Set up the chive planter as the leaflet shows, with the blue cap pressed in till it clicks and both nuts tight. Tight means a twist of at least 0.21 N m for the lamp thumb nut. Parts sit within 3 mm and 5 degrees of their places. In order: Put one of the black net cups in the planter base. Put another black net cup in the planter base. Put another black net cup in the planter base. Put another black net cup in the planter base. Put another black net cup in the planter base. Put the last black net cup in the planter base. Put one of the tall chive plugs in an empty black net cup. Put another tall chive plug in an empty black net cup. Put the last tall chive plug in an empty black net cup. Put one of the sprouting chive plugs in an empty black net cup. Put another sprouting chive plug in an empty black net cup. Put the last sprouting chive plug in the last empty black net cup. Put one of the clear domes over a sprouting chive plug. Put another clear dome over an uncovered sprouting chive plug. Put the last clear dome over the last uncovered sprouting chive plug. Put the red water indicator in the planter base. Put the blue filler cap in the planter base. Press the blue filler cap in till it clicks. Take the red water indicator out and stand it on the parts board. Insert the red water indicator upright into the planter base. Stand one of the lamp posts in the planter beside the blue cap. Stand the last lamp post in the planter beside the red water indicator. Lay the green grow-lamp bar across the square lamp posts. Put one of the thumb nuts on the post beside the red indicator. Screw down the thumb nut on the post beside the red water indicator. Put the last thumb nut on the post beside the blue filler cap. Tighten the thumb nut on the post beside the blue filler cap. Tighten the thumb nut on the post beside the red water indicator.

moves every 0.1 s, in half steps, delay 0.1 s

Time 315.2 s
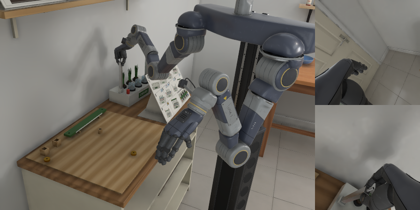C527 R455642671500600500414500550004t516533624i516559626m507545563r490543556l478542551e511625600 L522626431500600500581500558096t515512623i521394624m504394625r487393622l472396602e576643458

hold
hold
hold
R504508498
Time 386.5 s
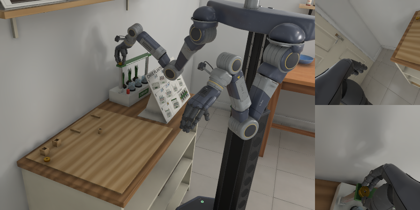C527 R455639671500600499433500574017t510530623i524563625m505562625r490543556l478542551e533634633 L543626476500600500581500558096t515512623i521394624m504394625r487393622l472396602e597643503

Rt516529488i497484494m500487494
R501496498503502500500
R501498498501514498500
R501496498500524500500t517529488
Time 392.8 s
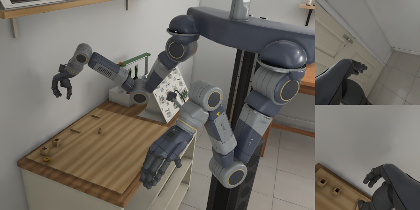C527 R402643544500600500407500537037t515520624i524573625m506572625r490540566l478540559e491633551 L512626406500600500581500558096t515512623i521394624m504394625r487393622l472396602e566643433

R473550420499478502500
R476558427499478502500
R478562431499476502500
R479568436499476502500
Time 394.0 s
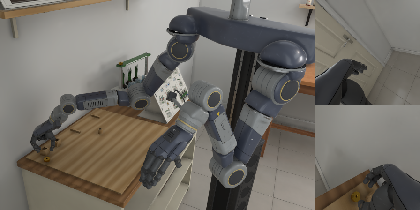C527 R390691512500600500401500488037t515520624i524573625m506572625r490540566l478540559e490635542 L512626406500600500581500558096t515512623i521394624m504394625r487393622l472396602e566643433

R504508501502498501500
hold
R502496501
hold
R502500501
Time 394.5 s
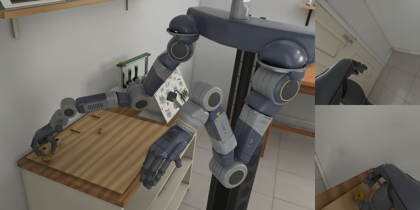C527 R390692512500600500401500487037t515520624i524573625m506572625r490540566l478540559e490635542 L512626406500600500581500558096t515512623i521394624m504394625r487393622l472396602e566643433

R503518502
R504536505
R504542505
R503534502
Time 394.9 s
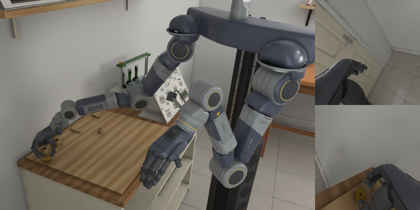C527 R390698513500600500401500487037t515520624i524573625m506572625r490540566l478540559e490635541 L512626406500600500581500558096t515512623i521394624m504394625r487393622l472396602e566643433

R503518500
R503504500499500502500
R503498500
hold
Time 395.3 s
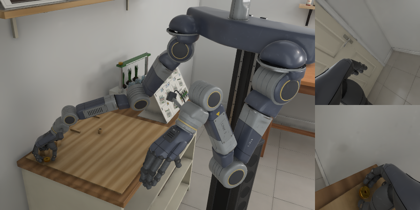C527 R390702513500600500401500487037t515520624i524573625m506572625r490540566l478540559e490635540 L512626406500600500581500558096t515512623i521394624m504394625r487393622l472396602e566643433

Rt500504500i500496500m501496500
Rt500510500i500495500m501495500
Rt500504500i500495500m500495500
Rt500504500i500495500m500495500
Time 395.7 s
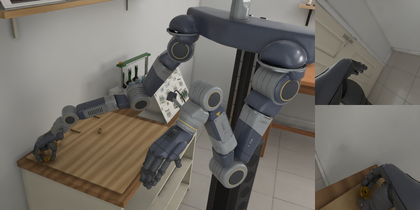C527 R390702513500600500401500487027t515526624i524568625m507568625r490540566l478540559e490635540 L512626406500600500581500558096t515512623i521394624m504394625r487393622l472396602e566643433

Rt499500500i500499500m500499500
Rt500509498i500496499m500496499r500500499
Rt502523493i499490497m499490496r500500497l501500498
Rt503529489i498486495m499486494
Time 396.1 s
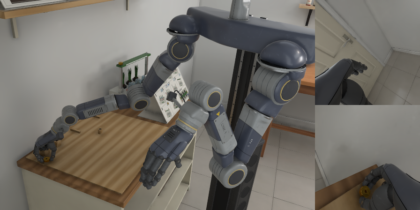C527 R390702513500600500401500487021t515530624i524565625m506565625r490540565l479540559e490635540 L512627406500600500581500558096t515512623i521394624m504394625r487393622l472396602e566643433

R503494500t503525491m499487495r500500497l501500497
R503484500t502523492i498486496m500488495r500500497
R503468500500498500500t502521493i498488497m500490496l500500498
R504446501500488500500t502519494i498489497m500491497r500500497l500500498
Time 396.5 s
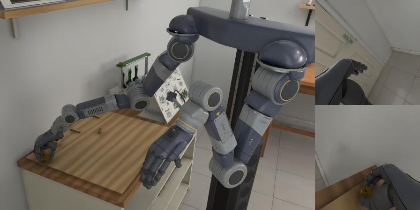C527 R390699513500600500401500486019t515531624i524564625m506563624r490540561l479540556e490635541 L512626406500600500581500558096t515512623i521394624m504394625r487393622l472396602e566643433

R508426503500478500500t501516495i498491497m500493497l500501498
R511410508500470500500t501514496i498492498m500494498r500500497l500501498e497490532
R514402512500466500500l500501498e492486536
R520400517500464500500t501513496i499493498m501495498r499501498l500501498
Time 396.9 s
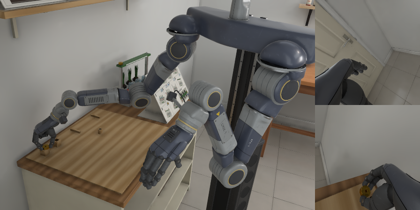C527 R392681514499600500406499466020t515530624i523565625m505564625r491540558l479541553e491634547 L512626406500600500581500558096t515512623i521394624m504394625r487393622l472396602e566643433

R525402520498464499500t501512497i499493498l500501498
R530406526500466497500t501510497i499494498m501495498
R536408533501466498500m500495498r500501499
R542412537500464500500m500496498
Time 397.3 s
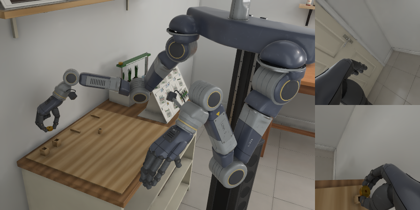C527 R398660520499600500418500443020t515529624i524565625m506564625r490541557l478542551e490631554 L512627406500600500581500558096t515512623i521394624m504394625r487393622l472396602e566643433

R548418543500464500500t501511497m500495498r500501499
R554428548500466497500t501514496i499493498m500494498r500502499e500480542
R558436553500466497500t501516496i499492498m500493498e504480542
R564448558500464497500t502516495
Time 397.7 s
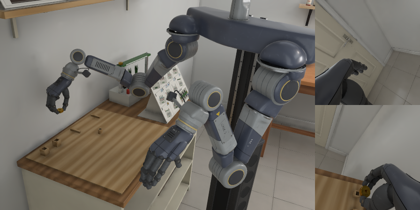C527 R409644531499600500436500423020t515530624i524565625m506564625r490543556l478542551e491628563 L512626406500600500581500558096t515512623i521394624m504394625r487393622l472396602e566643433

R568460560500466500500
R560476554500472500500t502513496
R547488541500478497500t501511497i498492498m500494497
R527494521500488497500i498493498
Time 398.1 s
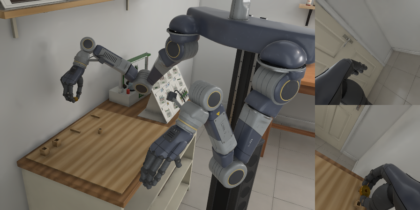C527 R421639542499600500454499411020t515530624i524565625m506564625r490543556l478542551e495627568 L512626407500600500581500558096t515512623i521394624m504394625r487393622l472396602e566643433

R510496507t501510497m500495498
hold
Rt501512497
R503498500t502514496i499493498m500494498
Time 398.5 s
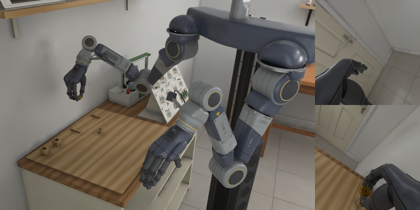C527 R422639543500600500456500410020t515529624i524565625m506564625r490543556l478542551e496627568 L512627406500600500581500558096t515512623i521394624m504394625r487393622l472396602e566643433

Ri499492498 B495498500
B487493499
B477488498
B468484497
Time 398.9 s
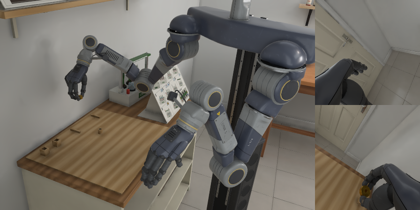C527 R425639547500600500455500410020t515530624i524565625m506564625r490543556l478542551e499627574 L514627411500600500582500558096t515512623i521394624m504394625r487393622l472396602e569643439

B461481496
Rt501512497i498493498 B454477496
B449474496
B445472496
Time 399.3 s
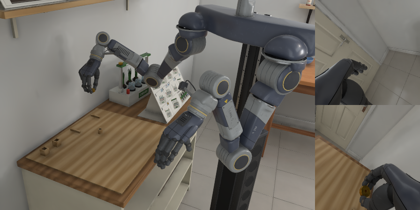C527 R436638570500600500454500411020t515529624i524565625m506564625r490543556l478542551e510627595 L524626433500600500582500557096t515512623i521394624m504394625r487393622l472396602e578643458

B442472495
B441471494
B442471494
Rm500495498 B444472495
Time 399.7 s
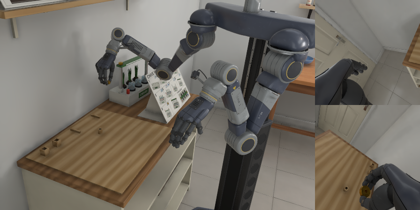C527 R451638598500600500453500412020t515529624i524565625m506564625r490543556l478542551e525627621 L537626459500600500583500555096t515512623i521394624m504394625r487393622l472396602e591643484

Rt502512497 B448474496
B453477496
B460480496
B467483497
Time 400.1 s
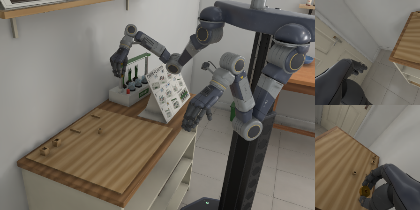C527 R464639621500600499452499412020t516529624i524565625m506564625r490543556l478542551e538627643 L547626481500600500584500554096t515512623i521394624m504394625r487393622l472396602e602643504

B475487498
B484492499
B493497499
B495496497
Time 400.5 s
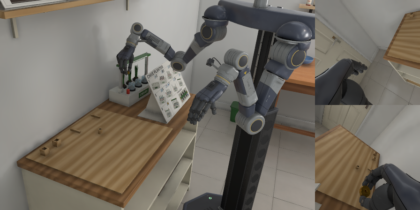C527 R469638630500600499451499413020t516529624i524565625m506564625r490543556l478542551e542627651 L552626489500600499584501554096t515512623i521394624m504394625r487393622l472396602e606643512

B489488492
B479479486
B470471481
B463465476
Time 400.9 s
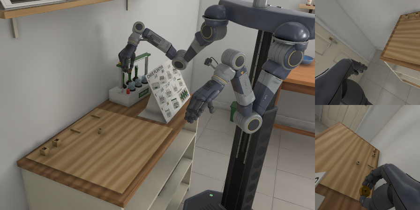C527 R473638644500600501448501415020t516529624i524565625m506564625r490543556l478542551e548627665 L550627500500600501586500551096t515512623i521394624m504394625r487393622l472396602e606643524

B458460473
B456458471
Rt500512497 B456458471
B457459472
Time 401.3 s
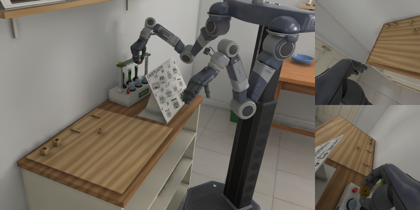C527 R486639686500600499441499420020t515529624i524565625m506564625r490543556l478542551e563627697 L551626536500600500590500543096t515512623i521394624m504394625r487393622l472396602e609643552

B461463475
B467468478
B474475482
B482483488
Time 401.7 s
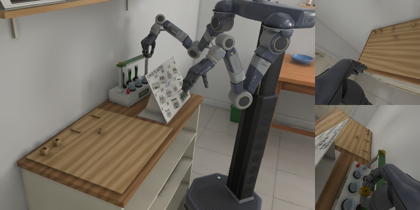C527 R500639715500600499435499424020t515529624i524565625m506564625r490543556l478542551e576627721 L553626561500600499593500537096t515512623i521394624m504394625r487393622l472396602e612643573

Rt501511497i499494498m500496499 B491492495
hold
hold
hold
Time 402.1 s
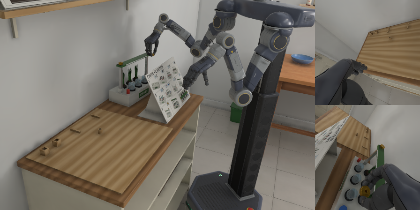C527 R501638717500600500435500424020t515529624i524565625m506564625r490543556l478542551e579627724 L554627563500600500593500536096t515512623i521394624m504394625r487393622l472396602e613643576

hold
hold
hold
hold
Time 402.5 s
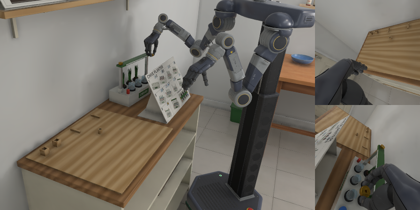C527 R501639719500600499434500424020t515529624i524565625m506564625r490543556l478542551e579627724 L554626564500600500593500536096t515512623i521394624m504394625r487393622l472396602e613643576

hold
hold
R496480509500498500500
R487464529500496500500
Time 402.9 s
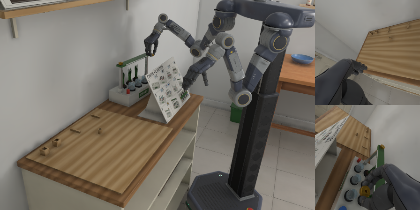C527 R501637719500600500435500424020t515529624i524565625m506564625r490543556l478542551e578626725 L554627563500600500593500536096t515512623i521394624m504394625r487393622l472396602e613643576

R474466552500494500500
R465478566500494500500
R469492559502494501500
R479506539
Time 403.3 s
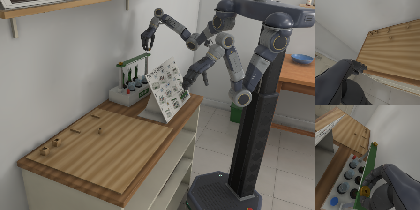C527 R493633732500600500439500421020t515529624i524565625m506564625r490543556l478542551e570615731 L554626564500600500593500536096t515512623i521394624m504394625r487393622l472396602e613643576

R491506518
R500500504t502512497i499493498m500495498
hold
hold
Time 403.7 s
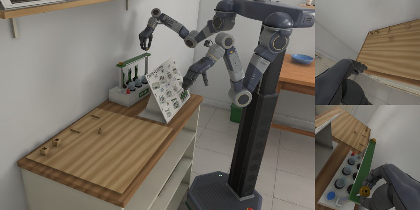C527 R492634734500600500439500421020t515530624i524565625m506564625r490543556l478542551e569614731 L554626563500600500593500536096t515512623i521394624m504394625r487393622l472396602e613643576

R506504500
R508510501
R506510500
R506508500
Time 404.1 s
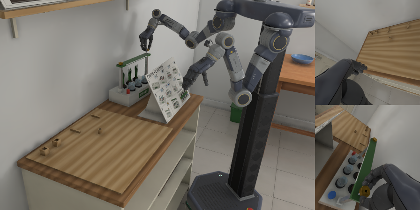C527 R493636735500600500439500421020t515530624i524565625m506564625r490543556l478542551e570615731 L554626564500600500593500536096t515512623i521394624m504394625r487393622l472396602e613643576

R506508500
R504506500
hold
R503502499
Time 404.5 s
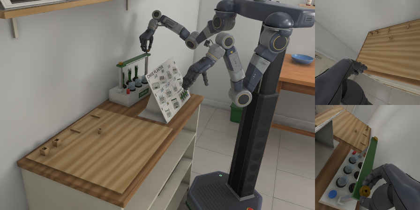C527 R493637735500600500439500421020t515530624i524565625m506564625r490543556l478542551e570616731 L554626563500600500593500536096t515512623i521394624m504394625r487393622l472396602e613643576

hold
hold
R503488499
R503476499
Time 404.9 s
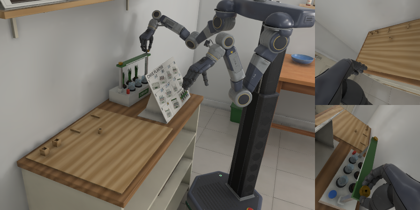C527 R493636735500600500439500421020t515529624i524565625m506564625r490543556l478542551e570615731 L554627563500600500593500536096t515512623i521394624m504394625r487393622l472396602e613643576

R503478497
hold
hold
R503496499
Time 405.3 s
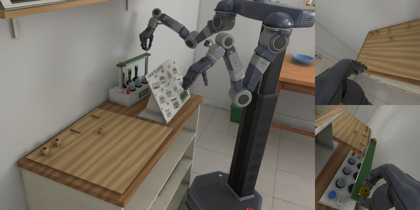C527 R493634735500600500439500421020t515529624i524565625m506564625r490543556l478542551e570615731 L554626563500600500593500536096t515512623i521394624m504394625r487393622l472396602e613643576

R503498499
R502506501
R502512501
R503514499
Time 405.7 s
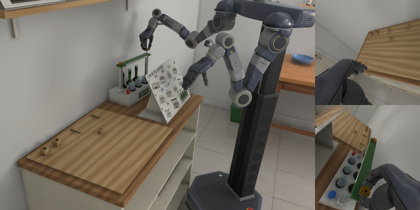C527 R493635735500600500439500421020t515529624i524565625m506564625r490543556l478542551e570615731 L554626563500600500593500536096t515512623i521394624m504394625r487393622l472396602e613643576

R503510499
R504506500
hold
hold
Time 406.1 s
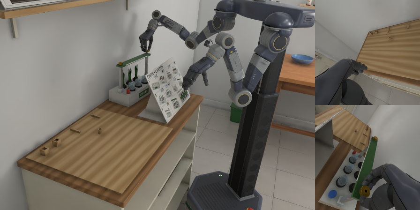C527 R493637735500600500439500421020t515529624i524565625m506564625r490543556l478542551e570616731 L554626563500600500593500536096t515512623i521394624m504394625r487393622l472396602e613643576

hold
R503500499
R503502497
R503504497
R503502499
R503500499
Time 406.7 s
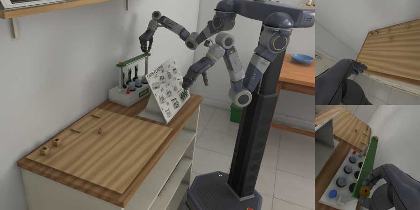C527 R493638735500600500439500421020t515529624i524565625m506564625r490543556l478542551e570616730 L554626563500600500593500536096t515512623i521394624m504394625r487393622l472396602e613643576

hold
hold
R503498499500522500500e515512499
R504498500500548500500
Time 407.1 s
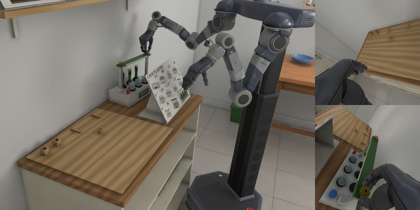C527 R492639735500600500433501425020t515529624i524565625m506564625r490543556l478542551e572617730 L554627563500600500593500536096t515512623i521394624m504394625r487393622l472396602e613643576

R505498498500574500500
R503496497500592500500
R503496497500598500500
R503498499500600500500
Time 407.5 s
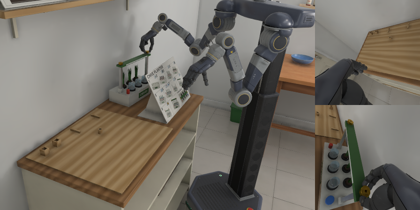C527 R493639735501600500402501481020t515529624i524565625m506564625r490543556l478542551e579628724 L554626563500600500593500536096t515512623i521394624m504394625r487393622l472396602e613643576

R501498498500600500500
R501498498500600500500e492518469
R503498497502602501500
R503500497502602501500
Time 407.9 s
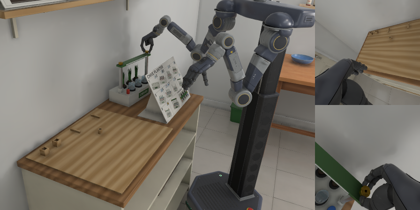C527 R493638735500600500417500555020t515529624i524565625m506564625r490543556l478542551e578633716 L554626563500600500593500536096t515512623i521394624m504394625r487393622l472396602e613643576

R503500499501600498500e448486485
R503498499499600497500
R503498499501602498500
R503498499501594498500
